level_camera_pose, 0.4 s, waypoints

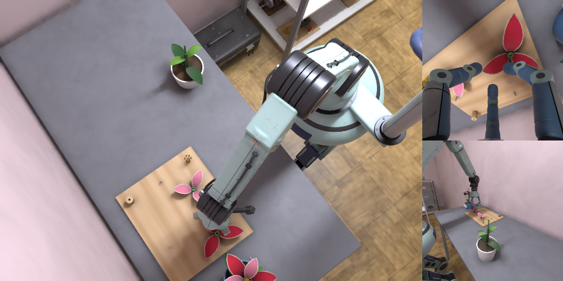R 7 1246 146, -1 100 1, -46 0 -89, 37, tips 0 -27 146, 23 13 147, -23 13 146. Base. Camera 2160, 0 96 29, 100 0 0
R502811286499600501454500411037t500500500i500500500m500500500 B500500500

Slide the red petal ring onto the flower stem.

R504822276499600500460499408037
